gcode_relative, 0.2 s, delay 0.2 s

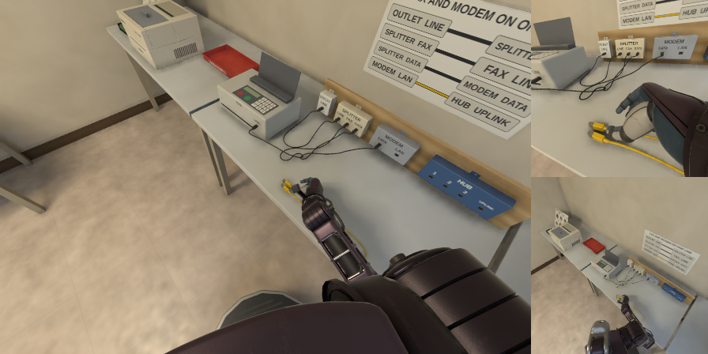R 445 -253 56, 66 28 -70, 39 -92 0, 15, tips 13 20 104, 13 58 105, 5 36 63, -9 34 55, -18 32 50. Base. Head -19 55. Camera 118 -25 656, 54 -18 -82, -32 -95 0

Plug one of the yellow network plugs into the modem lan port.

G91 G1 X2.9 Y-3.0 Z-15.9 A0.0 B0.0 C0.0 S14.9
